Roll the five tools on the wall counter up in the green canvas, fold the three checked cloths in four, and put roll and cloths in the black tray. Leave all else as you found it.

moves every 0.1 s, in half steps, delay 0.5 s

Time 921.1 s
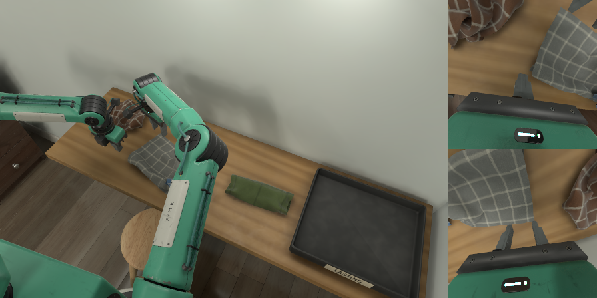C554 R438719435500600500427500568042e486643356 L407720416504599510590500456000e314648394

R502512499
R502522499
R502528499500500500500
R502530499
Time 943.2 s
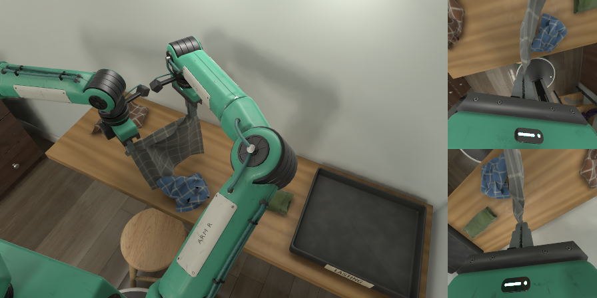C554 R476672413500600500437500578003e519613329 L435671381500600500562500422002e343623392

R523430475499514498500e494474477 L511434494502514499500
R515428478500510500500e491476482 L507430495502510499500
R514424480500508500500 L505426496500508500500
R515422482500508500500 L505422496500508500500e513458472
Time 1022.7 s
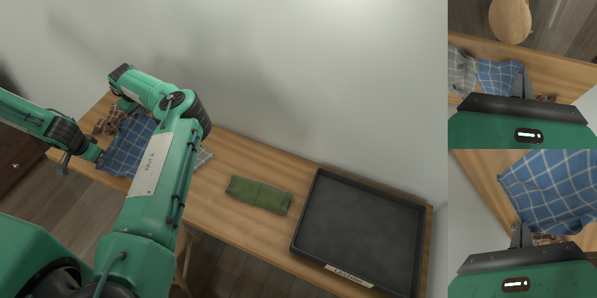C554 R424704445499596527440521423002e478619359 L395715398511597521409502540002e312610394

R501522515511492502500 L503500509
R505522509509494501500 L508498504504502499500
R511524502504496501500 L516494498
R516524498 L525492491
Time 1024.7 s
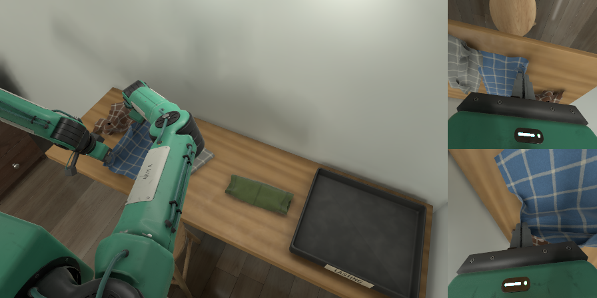C554 R426720453493592538449529419002e474632357 L401715401514595527409502541002e314616395

R519508493 L533514484
R516510492 L533514484
R514510493 L533516484
R514510493 L531518485
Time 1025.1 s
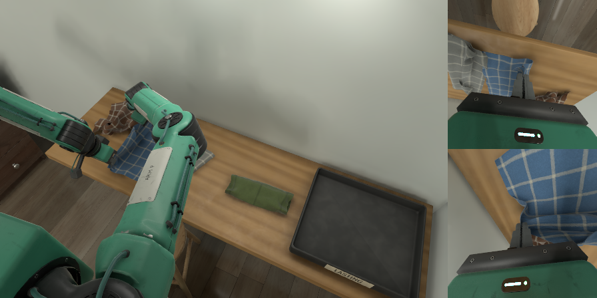C554 R428721452493592538449529419002e476632357 L406717400514595527409502541002e319618396

R516510492 L531520485
R516510492 L529522486
R513508495 L527520486
R511506494 L523518488
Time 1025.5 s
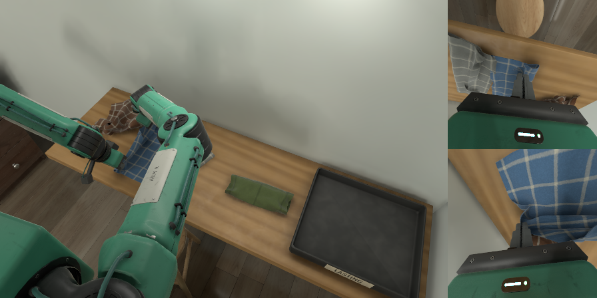C554 R432724451493592538449529419002e478634356 L414721397514595527409501541002e328622397

R507504495 L516514490
R505502496 L509510490
hold
L502500495
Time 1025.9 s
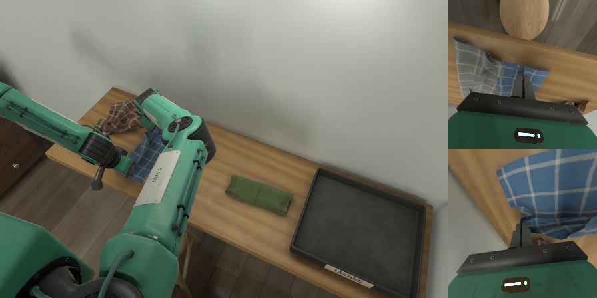C554 R435726450493592538449529419002e480635356 L419725395514595527409501541002e333626398

L501498496500500500500
hold
hold
R502496499500500500510
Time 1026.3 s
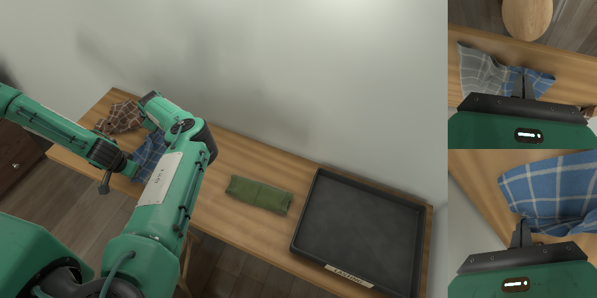C554 R436728450493592537449529419002e481635355 L423728393514595527409501541002e337629397

R502498499500500500507
hold
L499498498
R501496497502500499509
hold
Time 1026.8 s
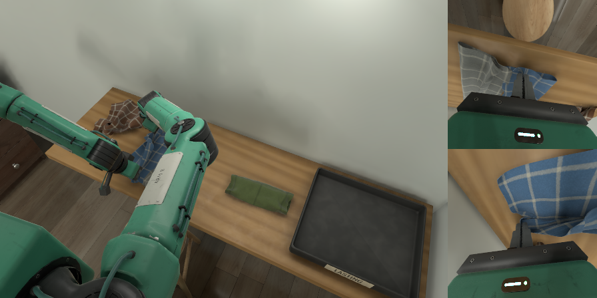C554 R436728450493592537449529419002e481635355 L423728393514595527409502541002e337629397

R501498497
R499500496
R499498496500500500509
R501498496
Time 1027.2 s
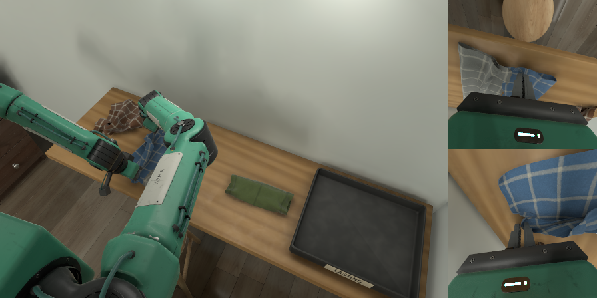C554 R437728450493593537449529419008e481636355 L423728393514595527409502541002e337629397

hold
hold
hold
hold
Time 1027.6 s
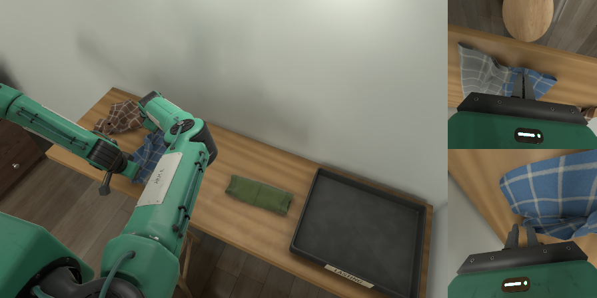C554 R436728450493592538449529419026e481636355 L423728393514595527409502541002e337629397

hold
R499498496
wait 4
R502486493500500500504
R503474490500500500510
R504460488
R502454482496502501503e520464503
R496452478487508500500
R493458475478512499500
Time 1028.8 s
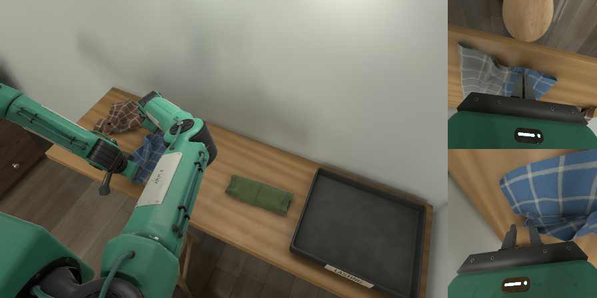C554 R436728450493592537449529419026e481636355 L423728393514595527409502541002e337629397

R486468473476510498500
R487474475478510499503
R486482477483508500500
R492488484487506500500
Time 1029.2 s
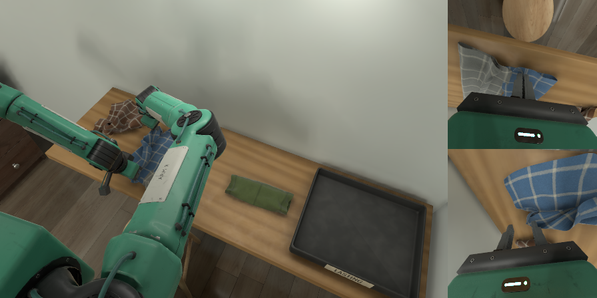C554 R437719447494594534447526419039e486627357 L423728393514595527409502541002e337629397

R496492489
hold
hold
hold
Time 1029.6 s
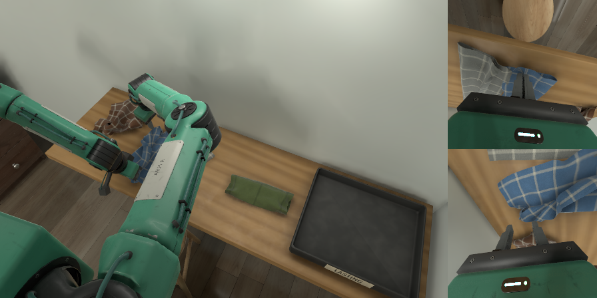C554 R434714442497598520442514420042e482625358 L423728393514595527409502541002e337629397

R499498496500508500500
R494500496499516503497
R490500495499526504500
R489500493498534505500
R487500492498538505500
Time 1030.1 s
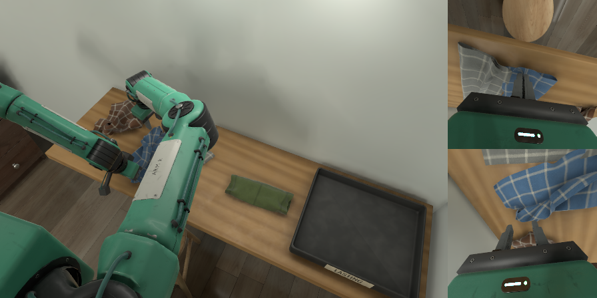C554 R433713441497599517441512420042e481625358 L423728393514595527409502541002e337629397

R487500492498540505500
R487502494498540505500
R487502494498540505496
R487502492498538505500
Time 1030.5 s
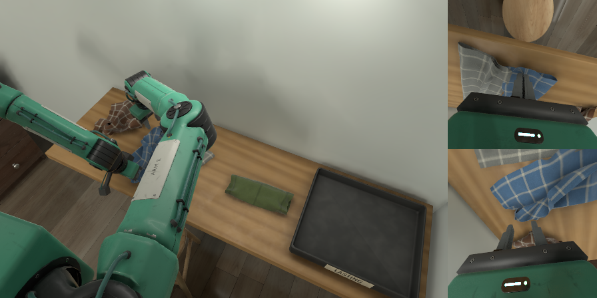C554 R432714441497599516430510429039e480625358 L423728393514595527409502541002e337629397

R488502491498538505500
R488504491498538505500
R487504492498540505500
R487506494499540503500
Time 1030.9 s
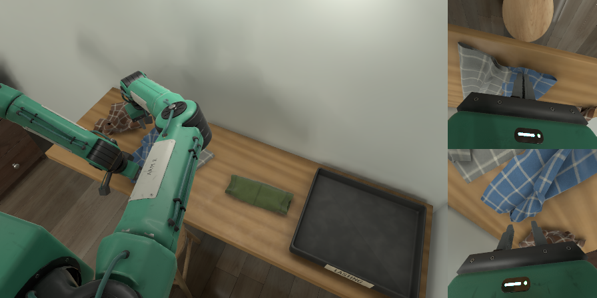C554 R429714440498599515414506449039e477625358 L423728393514595527409502541002e337629397

R489508493500538500500
R489510493500538500500
R488510491500540500500
R488512491500540500500
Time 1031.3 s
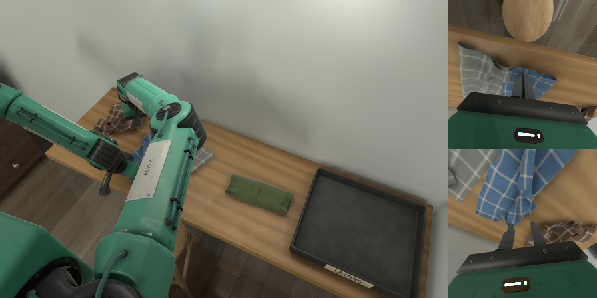C554 R426716439498599513403502475035e474627359 L423728393514595527409502541002e337629397

R489512493502538499500
R489512493502534499500
R493510492502530499500
R495508493500524500500
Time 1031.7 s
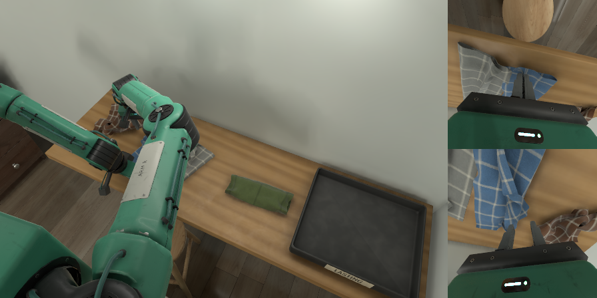C554 R423718439501599512400500504035e470628359 L423728393514595527409502541002e337629397

R496506495500516500500
R499502496501508502500
hold
hold
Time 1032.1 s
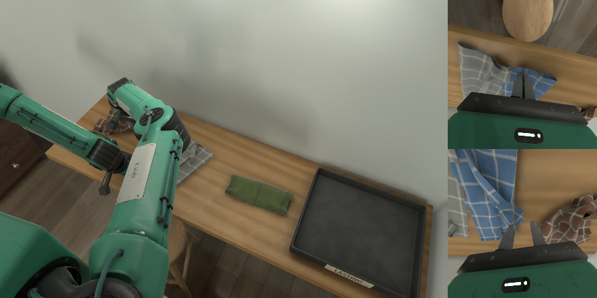C554 R421721438505599511406501534035e464631358 L423728393514595527409502541002e337629397

hold
hold
R501502496
R502508495500500500496
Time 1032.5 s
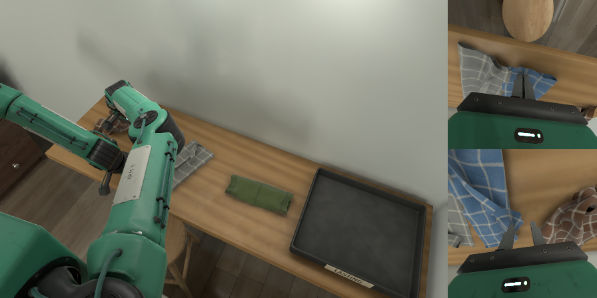C554 R420723437505599511410500543035e463632358 L423728393514595527409502541002e337629397

R504514494
R504518494500500500496
R502520495
R502520495
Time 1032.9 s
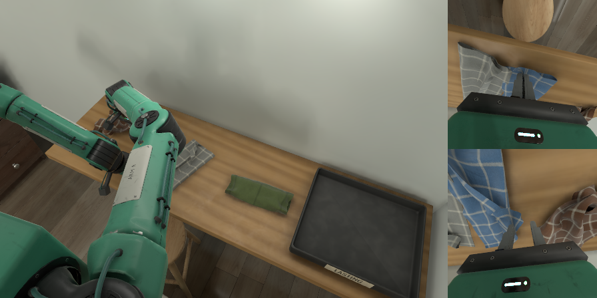C554 R420723437505599511410500543035e463632358 L423728393514595527409502541002e337629397

R502518495
R504516494
R504510494
R505506496
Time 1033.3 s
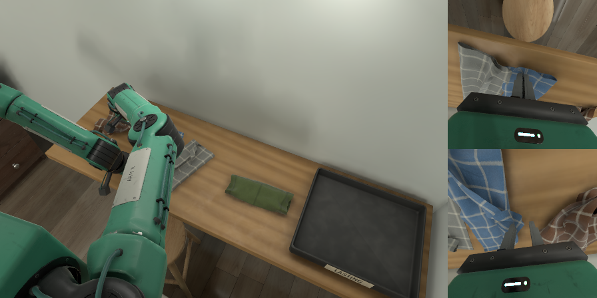C554 R420727437505599510410500543030e462634357 L423728393514595527409502541002e337629397

hold
hold
hold
hold
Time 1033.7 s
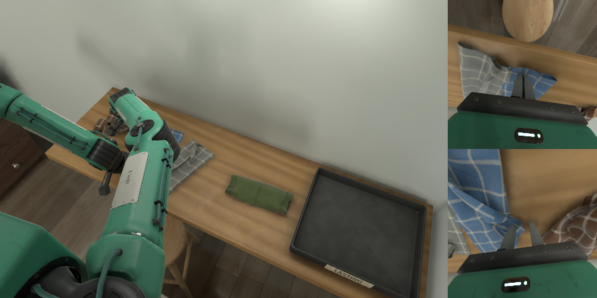C554 R421731437505599510410500543030e459638356 L423728393514595527409502541002e337629397

R502502495502500499493
R504502494502500499487
hold
R502502495501500502494
R504502494
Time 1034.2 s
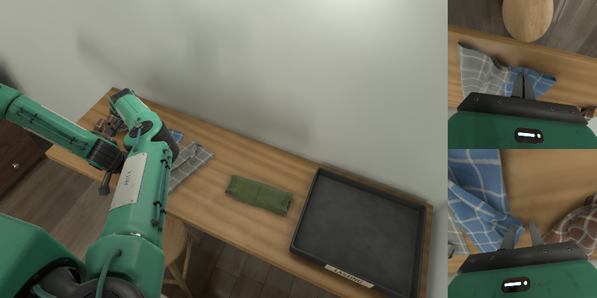C554 R421731437505599510410500543030e459638356 L423728393514595527409502541002e337629397

R504504494501500502495
R504504494500500500495
hold
hold
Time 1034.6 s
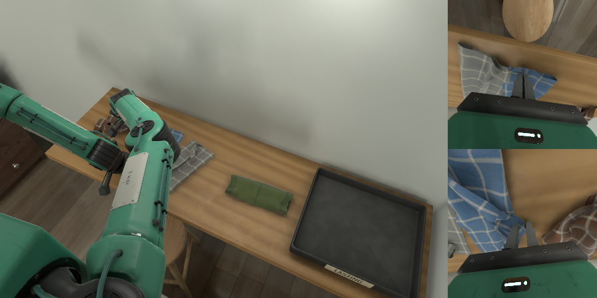C554 R421731437506599511410501543011e460637356 L423728393514595527409502541002e337629397

hold
hold
hold
hold
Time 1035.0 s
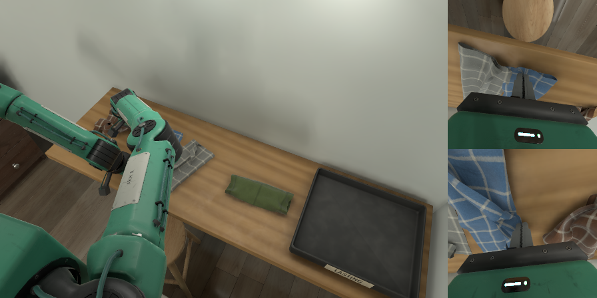C554 R422731437506599511410501543003e461637356 L423728393514595527409502541002e337629397

R501494496503496501500
R501486497508490504500 L499496498
R501472502514484504500 L497494499
R500462506518480504500 L497492499
R496458508518478504500e539460508 L495492498
R496460508517478505500 L493492498
R496462512514482504500 L492490501
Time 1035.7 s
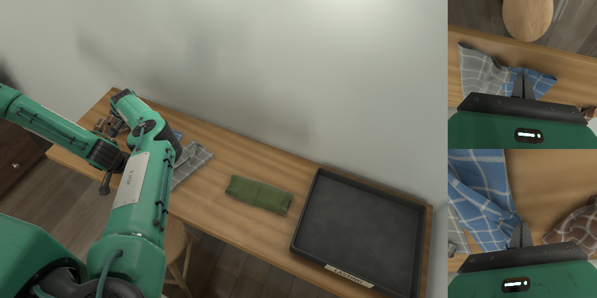C554 R422730437506599511410500543003e462637357 L423728393514595527409502541002e337629397

R499466515510484503500 L490488501
R500468519507486502500 L488486502
R503468520507486502500 L485486501
R504472522507488502500 L487486500e490484501
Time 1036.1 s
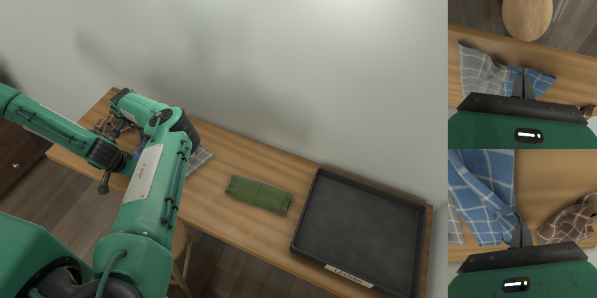C554 R421724438501597523405494530003e472629358 L422727393514595527409502541002e336628397

R504476522507490502500 L487486500
R503482516505492502500 L490488501
R504488511503494501500 L494492500
R502492506
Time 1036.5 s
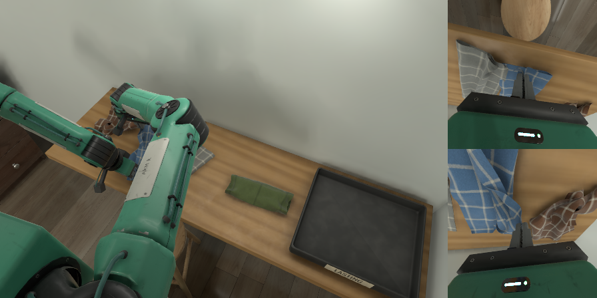C554 R421717442495595531402490516003e476623359 L419725394514595527409502541002e333626397

R500496500
L501498496
hold
R501496497
